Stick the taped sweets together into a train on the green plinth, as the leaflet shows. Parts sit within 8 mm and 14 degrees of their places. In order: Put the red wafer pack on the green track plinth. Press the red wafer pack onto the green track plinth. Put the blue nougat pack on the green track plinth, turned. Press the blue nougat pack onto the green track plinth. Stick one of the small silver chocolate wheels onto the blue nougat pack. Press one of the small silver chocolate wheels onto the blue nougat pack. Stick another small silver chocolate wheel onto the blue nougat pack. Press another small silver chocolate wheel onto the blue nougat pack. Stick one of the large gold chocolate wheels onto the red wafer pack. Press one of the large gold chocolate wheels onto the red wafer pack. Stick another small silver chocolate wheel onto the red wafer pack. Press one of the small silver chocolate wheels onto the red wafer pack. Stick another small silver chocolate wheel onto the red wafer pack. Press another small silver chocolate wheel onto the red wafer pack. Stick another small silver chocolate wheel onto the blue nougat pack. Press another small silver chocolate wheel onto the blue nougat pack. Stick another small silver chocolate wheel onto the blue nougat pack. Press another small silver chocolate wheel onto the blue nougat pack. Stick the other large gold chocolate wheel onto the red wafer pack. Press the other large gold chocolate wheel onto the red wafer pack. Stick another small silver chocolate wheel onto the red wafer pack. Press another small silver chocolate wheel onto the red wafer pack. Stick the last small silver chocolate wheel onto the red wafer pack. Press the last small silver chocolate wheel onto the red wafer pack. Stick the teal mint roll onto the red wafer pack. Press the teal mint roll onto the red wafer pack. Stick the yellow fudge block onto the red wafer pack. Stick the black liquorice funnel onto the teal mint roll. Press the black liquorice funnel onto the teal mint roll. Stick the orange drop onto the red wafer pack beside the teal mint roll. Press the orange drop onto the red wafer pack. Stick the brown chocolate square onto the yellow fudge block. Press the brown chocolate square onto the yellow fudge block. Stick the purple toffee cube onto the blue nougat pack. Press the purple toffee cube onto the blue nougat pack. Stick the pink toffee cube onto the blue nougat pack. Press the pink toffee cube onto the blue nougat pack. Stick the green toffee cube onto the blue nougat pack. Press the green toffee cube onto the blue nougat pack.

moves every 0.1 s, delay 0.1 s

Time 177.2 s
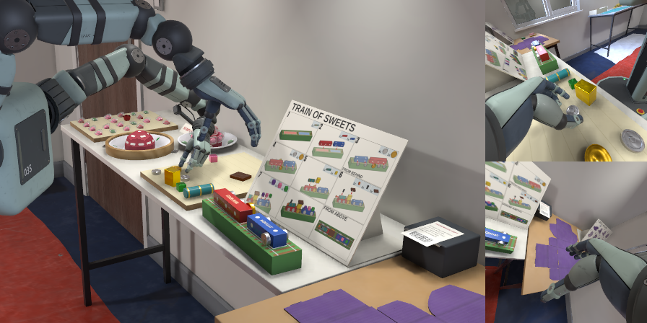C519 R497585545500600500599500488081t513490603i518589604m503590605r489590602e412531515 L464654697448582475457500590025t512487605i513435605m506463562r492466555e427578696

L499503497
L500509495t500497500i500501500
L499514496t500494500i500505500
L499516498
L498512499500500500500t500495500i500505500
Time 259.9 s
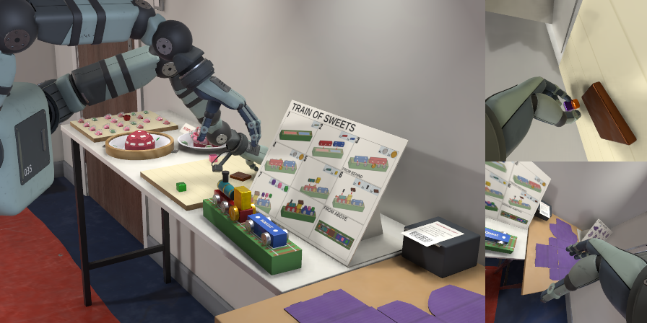C519 R498585545500600500599500488081t513490603i518589604m503590605r489590602e412531515 L518660710518571569403500525012t513478605i513443605m505464562r492467555e457569651

Li500504500
Lt500495500i500505500
Lt500495500i500505500
Lt500498500i500502500
Lt501495498i501505498m500500499
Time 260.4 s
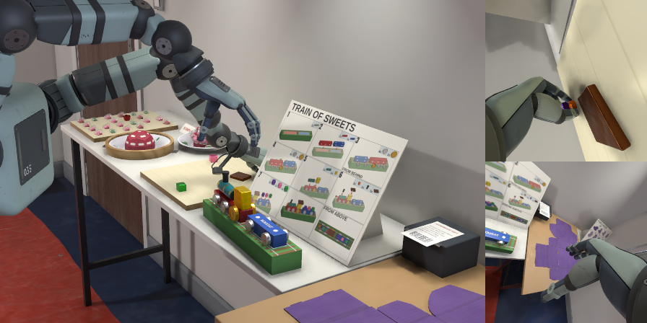C519 R497585545500600500599500488081t513490603i518589604m503590605r489590602e412531515 L519660710518570569403500525006t512474605i513446606m505463562r492467555e457570651

L498498499t501492497i501508497m500500497r500500498
L497489497499499501500
L495478493497499501500t501493498i501507498m500500497r500500497
L493474487494497501500t501495499i501505499m500500497
L491478483490495502500r500500498
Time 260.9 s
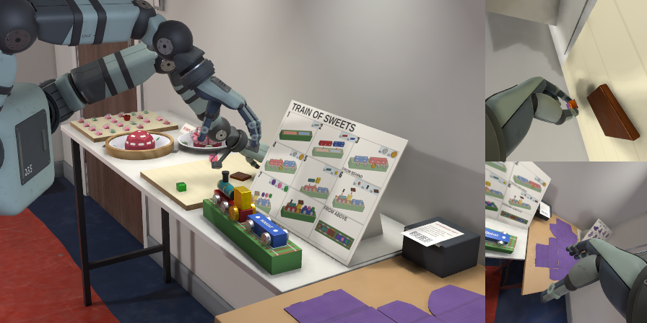C519 R498585545500600500599500488081t513490603i518589604m503590605r489590602e412531515 L517655708516573567403500524005t512473604i513447605m505463559r492467553e456566650

L490483481486493503500r500499498
L490485480484492503500
L489487479482492503500
L488488479482492503500
L488489479482492502500
